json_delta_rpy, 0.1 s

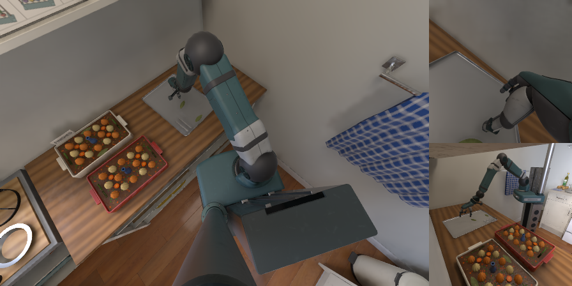R 669 237 65, 19 7 -98, 92 33 20, 50, tips 15 2 125, 15 91 126, 6 43 74. Base. Camera -6 159 790, 35 -9 -93, -25 -97 0

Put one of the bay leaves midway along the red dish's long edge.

{"arm": {"position": {"x": 0.1, "y": 0.0, "z": -8.0}}}
